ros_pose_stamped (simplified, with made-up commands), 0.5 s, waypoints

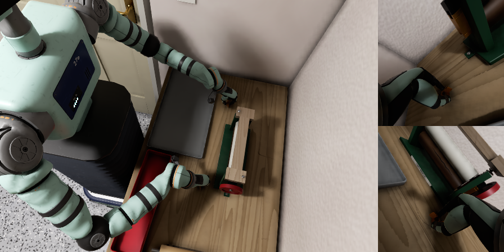R 473 -113 797, 0 0 -100, 97 22 0, 5, tips 13 27 104, 13 51 105, 6 38 53. L 536 281 796, 0 0 -100, -97 -22 0, 5, tips 13 -27 104, 13 -53 105, 6 -38 54. Base. Camera 454 -355 1795, -7 44 -90, 98 19 2
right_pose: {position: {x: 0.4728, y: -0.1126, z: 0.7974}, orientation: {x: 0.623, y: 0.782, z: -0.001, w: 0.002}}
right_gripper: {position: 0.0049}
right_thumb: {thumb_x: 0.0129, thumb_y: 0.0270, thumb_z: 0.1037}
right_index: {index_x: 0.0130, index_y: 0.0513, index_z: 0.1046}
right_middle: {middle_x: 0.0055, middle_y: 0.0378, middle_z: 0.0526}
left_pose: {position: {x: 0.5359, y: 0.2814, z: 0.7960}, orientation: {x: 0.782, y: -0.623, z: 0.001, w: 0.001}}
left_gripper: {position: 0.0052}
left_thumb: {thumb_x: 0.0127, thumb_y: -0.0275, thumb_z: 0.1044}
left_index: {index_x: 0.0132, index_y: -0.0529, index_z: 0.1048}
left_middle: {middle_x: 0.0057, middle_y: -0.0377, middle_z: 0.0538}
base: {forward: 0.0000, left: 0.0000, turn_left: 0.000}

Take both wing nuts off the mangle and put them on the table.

right_pose: {position: {x: 0.4732, y: -0.1133, z: 0.7931}, orientation: {x: 0.623, y: 0.782, z: -0.001, w: 0.002}}
right_gripper: {position: 0.0000}
right_thumb: {thumb_x: 0.0137, thumb_y: 0.0386, thumb_z: 0.1001}
right_index: {index_x: 0.0149, index_y: 0.0410, index_z: 0.1010}
right_middle: {middle_x: 0.0055, middle_y: 0.0373, middle_z: 0.0533}
left_pose: {position: {x: 0.5360, y: 0.2815, z: 0.7924}, orientation: {x: 0.782, y: -0.623, z: 0.001, w: 0.001}}
left_gripper: {position: 0.0000}
left_thumb: {thumb_x: 0.0132, thumb_y: -0.0328, thumb_z: 0.1031}
left_index: {index_x: 0.0136, index_y: -0.0477, index_z: 0.1041}
left_middle: {middle_x: 0.0057, middle_y: -0.0377, middle_z: 0.0533}
base: {forward: 0.0001, left: 0.0000, turn_left: 0.000}
